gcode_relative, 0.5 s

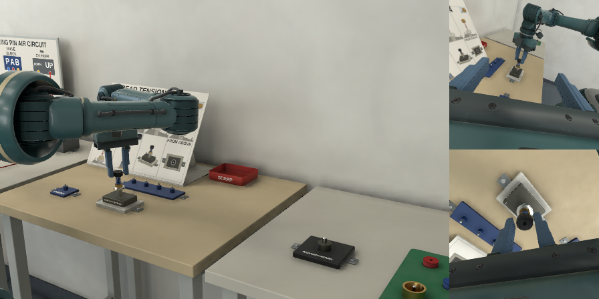R 436 -166 101, -2 -2 -100, -74 67 0, 32. L 456 165 242, -3 -100 -7, -100 2 6, 110. Base. Camera -757 -913 574, 90 33 -29, 34 -94 -1

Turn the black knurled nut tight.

T1 G91 G1 X0.2 Y0.0 Z0.3 A0.0 B0.0 C0.2 S0.0
